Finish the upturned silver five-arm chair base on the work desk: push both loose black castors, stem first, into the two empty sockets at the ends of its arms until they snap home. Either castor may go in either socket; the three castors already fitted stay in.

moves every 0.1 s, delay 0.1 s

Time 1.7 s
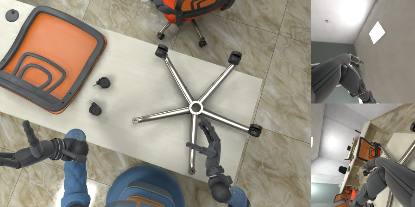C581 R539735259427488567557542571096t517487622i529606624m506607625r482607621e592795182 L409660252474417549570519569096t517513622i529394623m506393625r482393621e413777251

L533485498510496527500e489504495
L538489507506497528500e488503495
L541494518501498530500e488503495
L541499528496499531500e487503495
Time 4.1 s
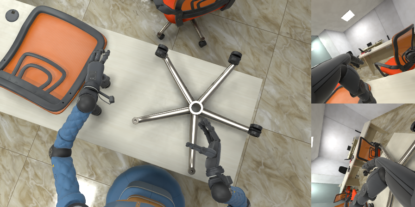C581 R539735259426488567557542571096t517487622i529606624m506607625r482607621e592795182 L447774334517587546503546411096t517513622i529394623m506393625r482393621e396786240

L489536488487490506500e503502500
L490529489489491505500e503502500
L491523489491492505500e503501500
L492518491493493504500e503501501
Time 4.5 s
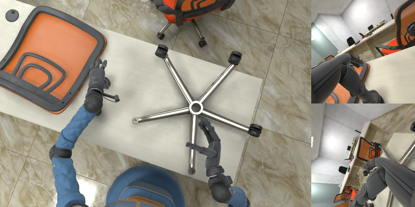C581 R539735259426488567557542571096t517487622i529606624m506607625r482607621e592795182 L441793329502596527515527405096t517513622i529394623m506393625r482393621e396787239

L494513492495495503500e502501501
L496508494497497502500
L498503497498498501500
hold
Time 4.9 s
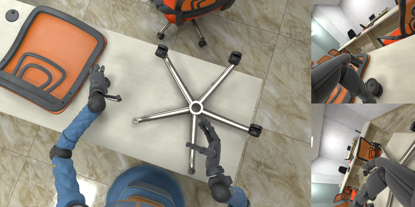C581 R539735259427488567557542570096t517487622i529606624m506607625r482607621e592795182 L438799326496598521521521404096t517513622i529394623m506393625r482393621e396788239

hold
hold
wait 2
L500496498
hold
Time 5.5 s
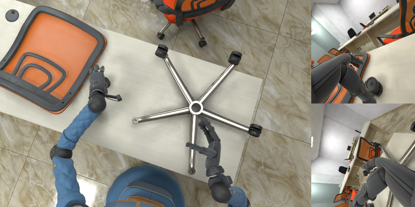C581 R539735259426488567557542571096t517487622i529606624m506607625r482607621e592795182 L438799326496598520521520404096t517513622i529394623m506393625r482393621e396788239

hold
hold
R497502500501498496500t500505501i499495501m500495500r500495500 L500506498t500496501i500504501m500505500r500505500
R494507501501497492500t500511502i499489501m500489500r501489500 L500513498
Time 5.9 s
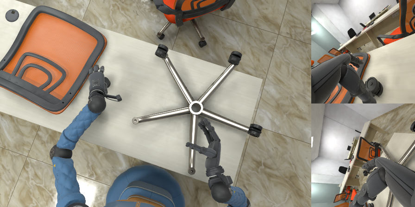C581 R538735259425489566557541571096t517489622i529604624m506606625r482605621e592795182 L438800326496598520521520404096t517512622i529395624m506394625r482395621e396788239

R492511502501496489500t500509501i499488501m500488500r501488500 L500520498i500505501m500505500r500505500
R490512503502494486500t500506500i500495500m500490500r501490500 L500523499t500493501i499506500m500505500r500505500
R489514503502493484500t500504500i500496500m500495500r500495500 L500523500t500492501m500505500r500505500
R487515502502493484500t500501500i500499500m500499500 L500520501i500504500m500505500r500505500
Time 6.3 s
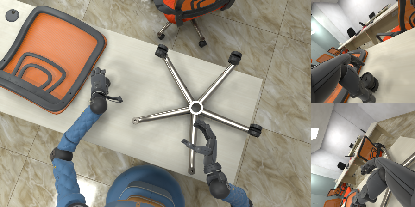C581 R535741261420501560558529576079t517498623i528594625m506593625r483592621e594794180 L438808326496598520521520404087t517505624i528403625m506401625r483401621e396791236

R487515503503493484500t500508501i500495500m500498500 L500517501t500496500i500505500m500505500r500505500
R487515503503493483500t500503500i500499500m500499500 L500513500t500497500i499505500m500505500r500505500
R487515503502493483500t500505500i500498500m500498500 L500507500t500497500i500505500m500505500r500505500
R487515503502493483500t500499500i500501500m500499500e507489504 Lt500496500i500505500m500505500r500505500
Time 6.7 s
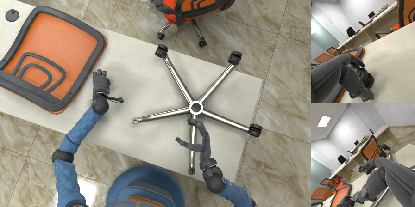C581 R528750263417523551554510584070t517504624i528590625m506591625r483592621e598790181 L438816326496598520521520404074t517499624i528409625m506408624r483408621e396794234

R487515503502493484500e506489505 Li500505500m500505500r500505500
R487515503502494484500 Lt500497500i500505500m500505500r500505500
R486515503502493483500 Lt499497500i500505500m500505500r500505500
R486515503502493483500 Lt499497500i500505500m500505500r500505500
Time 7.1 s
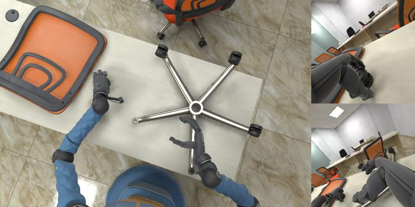C581 R522758264420543543545494589072t517503624i528591625m506591625r483592621e599786183 L438816326496598520521520404064t517495624i527415625m506414625r484414621e396794234

R486515503502493484500 Lt500497500i500505500m500505500r500505500
R486515503502493484500 Lt500497500i500505500m500505500r500505500
R486515502503493483500m500501500 Lt500497500i500505500m500505500r500505500
R486516502503493483500 Lt500497500i500505500m500505500r500505500
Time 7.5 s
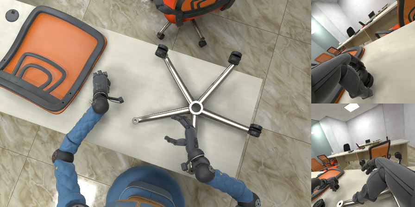C581 R517765266428558537534483592072t517503624i528591625m506591625r483592621e598783187 L438816326496598520521520404055t517492624i526421625m506419625r484420621e396794234

R485515503502494484500 Lt500496500i500505500m500505500r500505500
R485515503502494484500 Lt500496500i500505500m500505500r500505500
R485515503502493483500e494488513 Lt500496500i500505500m500502500r500505500
R486515503502493483500e493487514 Lt500501500i500505500m500499500r500505500
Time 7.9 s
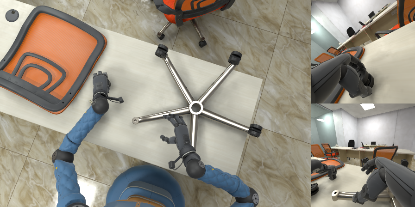C581 R510774268443576532517472595072t517503624i528591625m506591625r483592621e595778194 L438816326496598520521520404047t517489624i526428625m506424625r485427621e396793234

R486515502502493484500e491490514 Lt500498500i500501500m500501500r500505500
R485517502502493484500e489492514 Lt501484498i500506498m500505498
R485516503503493483500 Lt502470494i499513496m500509497
R484517504503493484500 Lt503462490i499518495m500511497r500505499
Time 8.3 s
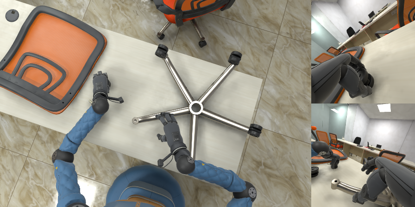C581 R504782269459586530501468595072t517503624i528591625m506591625r483592621e592775198 L438816326496598520521520404044t517487624i526430624m506424624r485430621e396794234

R484521510502495487500 Lm500512497r500506498
R485525516501497491500 Lt503463490i499517496m500515497r501507498
R489522516501498495500
R493516512 Lm500514497
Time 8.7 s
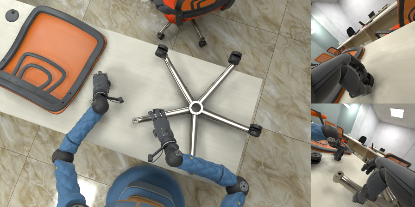C581 R498793276473592529488467593072t517503624i528591625m506591625r483592621e583775204 L438816326496598520521520404041t517486624i525433624m506425624r485431621e396794234

R497508506
hold
hold
hold
R500498499
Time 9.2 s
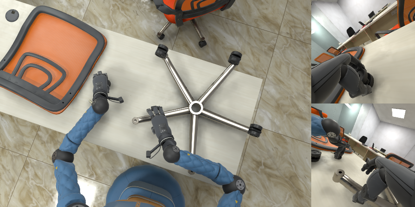C581 R497795278473592530488466593072t517503624i528591625m506591625r483592621e581776205 L438816326496598520521520404040t517486624i525433624m506425624r485431621e396794234

R500499499t500501500i500498500m500497500r500497500 L500498498
R499505500t500503500i500496500m500495500r500495500 L500489498
R497513501i500496500m500495500 L501479499501500500500t502462489
R495519502t500503500i500496500m500495500r500495500e494507498 L507467498502501498500e500490508
R494523502t500503500i500496500m500495500r500495500e493508498 L514462495504502495500
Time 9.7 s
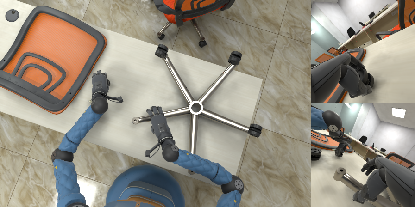C581 R496800279473592530488466593065t517505624i527587625m506586625r484587621e580778204 L438811326496598520521521404040t517486624i525434624m506426624r485431621e396793235

R494522503i500496500m500495500r500495500 L524466492506503490500
R495519504t500503500i500495500m500495500r500495500 L532475490507504486500
R495516504t500503500i500495500m500495500r500495500 L536480488508505485500
R496513504t500503500i500495500m500495500r500495500 L535482487509505485500
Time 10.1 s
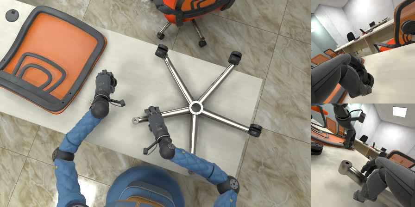C581 R493809281473592529488466593056t517508624i527581625m506580625r484581621e577782203 L450798323514595529520526406040t517486624i525434624m506426624r485431621e397792236

R498507502t500503500i500495500m500495500r500495500 L533485486509504484500
Rt500503500i500495500m500495500r500495500 L530487484508504484500
Rt500504500i500495500m500495500r500495500 L527489482507503484500
Rt499505500i499495500m500495500r500495500 L525492481507503483500
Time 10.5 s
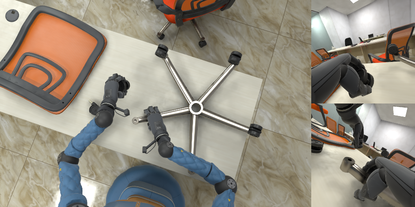C581 R492813282473592530488466593045t517512624i526574625m506573625r485573621e575784203 L467791316540583539522533408040t517486624i525434624m506426624r485431621e401800230

Rt499505500i499495500m500495500r500495500 L523494480507503483500e505518481
Rt500505500i499494500m500495500r500495500 L521494479506503483500e505517479
Rt500506500i499494500m500495500r500495500 L518493478506503483500e507518477
Rt500506500i499494500m500495500r500495500 L516492477506502483500e508518474
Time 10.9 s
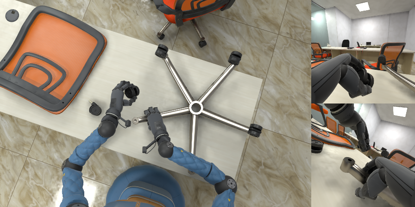C581 R492812282473592530488466593032t517519624i525567625m506566625r486567621e575784203 L476788308562565544527535410040t517486624i525434624m506426624r485431621e403808220

Rt500506500i499494500m500495500r500495500 L513492476506502483500
Rt500506500i499494500m500495500r500495500 L510490475506502483500
Rt500507500i499494500m500495500r500495500 L507490474505501483500
Rt500507500i499494500m500495500r500495500 L504489474505501482500
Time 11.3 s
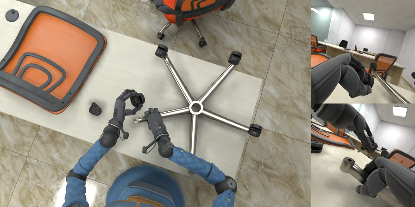C581 R492812282473592530488466593017t517526624i525560625m506560625r486561621e575784203 L481784297577543547534534413040t517486624i525434624m506426624r485431621e407816206

Rt500507500i500498500m500495500r501494500 L501488474503501482500
Rt500502499m500494499r501494500 L497487473501500482500
Ri500500499m500494500r500499499 L493486473500499482500
Rt501510497i499492498m500499499r500497499 L490485474498499482500
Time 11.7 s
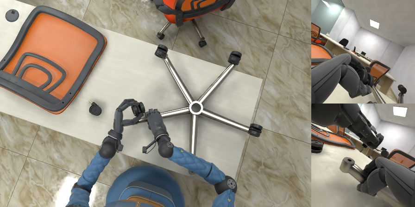C581 R492813282473592530488466593011t517529624i525559625m506553625r487557622e575784203 L480778286586518548543526413040t517486624i525434624m506426624r485431621e412821190

Rt502524493i499486495m500497498r500496498 L489485474497500483500e502503473
Rt504534486i498480491m500494495r500495498 L489487475497499483500e495500476
R500499499t504534485i498479490m500493496r500494497 L492496481497499486500e495499477
R500500500500500500500t504530486m500496497r500494497 L498507487498500489500e498499480
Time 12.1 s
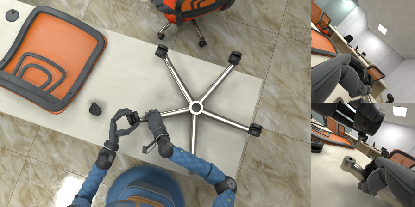C581 R492813282473592530488466593000t517544620i524552623m506549621r487552619e575784203 L475773276587499549549510413040t517486624i525434624m506426624r485431621e411821177

R500501500t503520491i499483492r500498500 L504514494499500494500i499514496e498499488
R500502500i498481491m500495498 L507516500e498499496
R499502500t504522488i499483492 L505509502
Rt505523488i499482492m500494498r500499500
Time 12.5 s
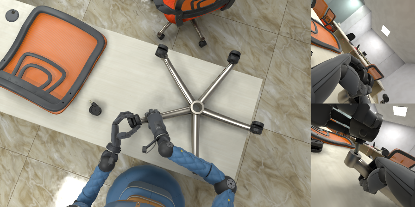C581 R492814282473592529488467593000t516544620i524551623m506550622r487551619e575784203 L477779275587495549549506413040t517486624i525434624m506426624r485431621e410821173

R500499499t505524488
Rr500498500
Rt505524487i498481490m500493497
hold
Rr500498499
Ri498481491
hold
R500497498
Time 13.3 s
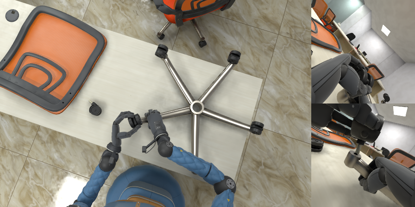C581 R492814282473592529488467593000t516545620i524552624m506549622r487547619e574784203 L477779275587495549549506413040t517486624i525434624m506425624r485431621e410821173

Rt505525487i498480490
hold
R500497499
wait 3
Rm500493497
hold
hold
L502497498499501504500
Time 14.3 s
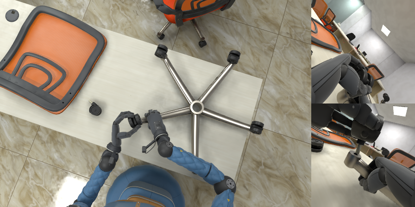C581 R491814282473592529488466593000t516544620i524551624m506548623r487547619e574784203 L477779275587495549549506413040t517486624i525434624m506426624r485431621e410821174

Ri498480490 L505495497497502508500
L506494497497502509500
L506494497498502509500
L504497498
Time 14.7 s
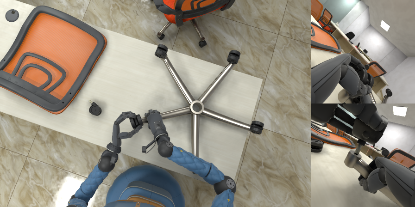C581 R492814282473592529488466593000t516545620i524551624m506548623r487547619e574784203 L479778275588507547546508412040t517486624i525434624m506425624r485431621e407820179

L501500499500500502500
hold
L500500498500500500500
hold
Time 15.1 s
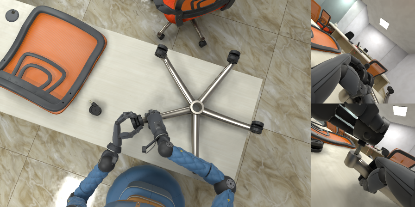C581 R492814282473592529488467593000t516544621i524551624m506548623r487547619e574784203 L480779274588510546545509411040t517486624i525434624m506425624r485431621e406820182

L500499499
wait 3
L499499499
L499500499
L500501499
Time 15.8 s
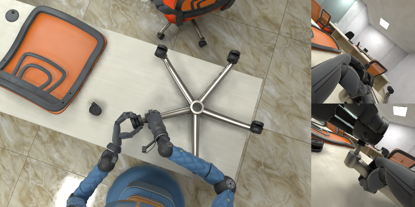C581 R492814282473592529488467593000t516544621i524551624m506548623r487547619e574784203 L479779274588510546545509411040t517486624i525434624m506425624r485431621e406820181

L500501500
L500501500
L499501501
L499500501
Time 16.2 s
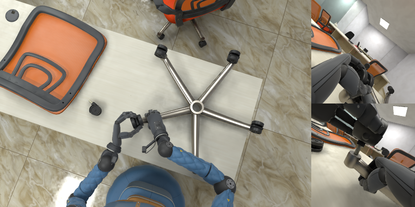C581 R491814282473592529488466593000t516544621i524551624m506548623r487547619e574785203 L479780275588510546545509411040t517486624i525433624m506426624r485431621e405820181

L499500502
hold
L500500501
L500500500502500501500
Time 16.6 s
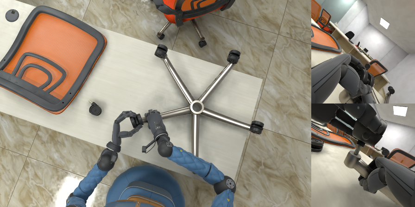C581 R491814282473592529488467593000t516544621i524551624m506548623r487547619e574784203 L479780276588510546545509411040t518486624i525433624m506426624r486432621e405820182

L501501497506500502500
L502503493509500503500
L503504491511500504500
Rt505526486 L503504491511500504500t500461488i499517495m500516497r500505499
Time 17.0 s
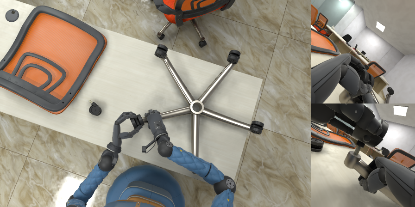C581 R491815282473592529488467593000t516544621i524551624m506548623r487547619e574785203 L479780274588507547545521413037t519484624i525434624m506426624r486433620e406820177

L503504491510500504500
L503505491509501504500
L503504492508501502500
L502503494506500501500
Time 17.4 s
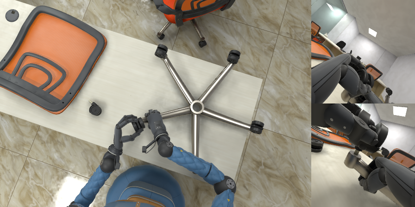C581 R492814282473592529488466593000t516544621i524551624m506548623r487547619e574785203 L480782271588505547543535417037t516484624i525435624m506426625r486432621e407820170

L501501497501500500500
L500501499497500499500
L500501500496500499500
L500502500497500499500
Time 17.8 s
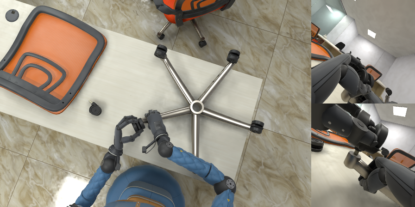C581 R492815282473592530488466593000t516544621i524551624m506548623r487547619e574785203 L480783270588506548543534416037t516484623i525435624m506426625r486432621e407820170

L501503500498500500500
L502504499499500501500
L501504498501500501500
L500505497502501500500
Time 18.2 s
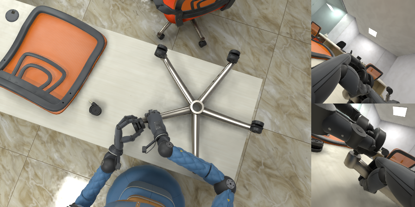C581 R492815282473592530488466593000t516544621i524551624m506548623r487547619e574785203 L480784271588507548543534416037t516484623i525435624m506426625r486432621e408820169

L500505497501501498500
L499504499499500498500
L500503499
L500503499499500499500
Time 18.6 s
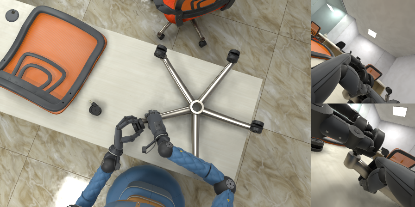C581 R491815282473591530488466593000t516544621i524551624m506548623r487547619e574785203 L480785271588504547543533416037t516484624i525434624m506426625r486432621e408820168

hold
hold
L501500499499500501500
L501499499498500501500
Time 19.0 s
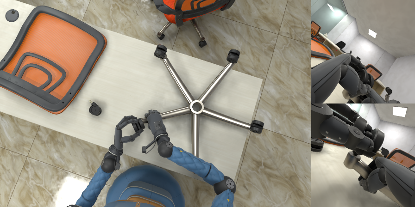C581 R491815282473591530488466593000t516544621i524551624m506548623r487547619e574785203 L480785271588505547543533416037t516484624i525434624m506426625r486432621e408820168

L501499500497500500500e495500508
L500500501496500499500t503461488i499516495m500517495r500507498
Ri498480490 L501500500497500501500
L502501499498500504500
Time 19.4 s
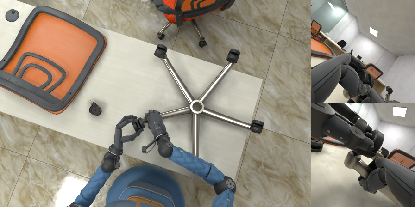C581 R491814282473591530488466593000t516544621i524551624m506548623r487547619e574785203 L480785271588507547543530415037t516484623i525435624m506426625r486432621e406820170

L503502498501500504500
L503503496503500503500
L502504495505501501500
L501504495505501498500
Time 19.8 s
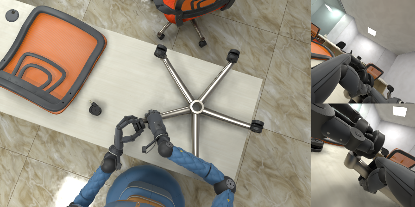C581 R492815282473591530488466593000t516544621i524551624m506548623r487547619e574785203 L481785270588508548542536417037t517484624i525434624m506426625r486432621e406819170

L499504496503500495500
L498503498501500494500
Rt506527486 L498502499498501495500
L497501500495500496500
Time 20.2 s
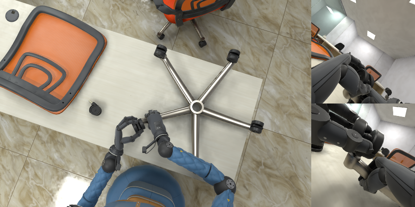C581 R491815282473591530488466593000t516544621i524551624m506548623r487547619e574785202 L480786270588501547544535417037t517484624i525434625m506426625r486432621e410820166

L499500501494500499500
L501500501495500501500
L501502500499500503500
L502503498501500503500
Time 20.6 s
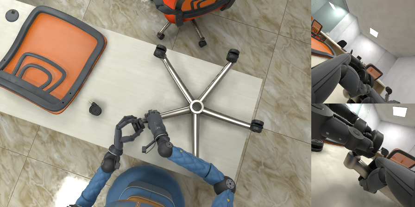C581 R491815282473592530488466593000t516544621i524551624m506548623r487547619e574785203 L480786271588505548544531416037t516484624i525434625m506426625r486432621e408820168

hold
L501503498
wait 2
R501493498 L501502499
R501491498 L501502500
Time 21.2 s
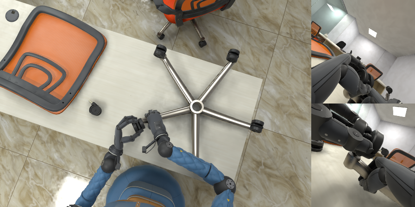C581 R491815282473591530488466593000t516544621i524551624m506548623r487547619e574785203 L480786271588505548543533416037t516484624i525434625m506426625r486432621e408820168

R500489498 L500505501497500499500
R500488498 L499508502495500499500
R500486497t505527485 L498511503494500498500
R501484497 L497513503494500497500
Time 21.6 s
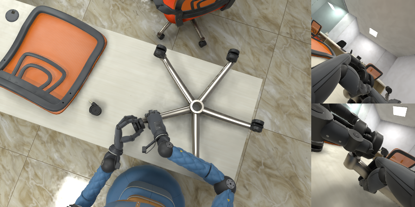C581 R492814282473592529488466593000t516543621i524551624m506548623r487547619e574785203 L480786271588505547544530415037t517484624i525434625m506426625r486432621e407820169

R501484497 L498513503494499499500t503461488i498520493m500516496r500504499
R501484498 L499512503494499502500
Rm500494497 L501513501496500504500
R501483499 L502514499499500504500
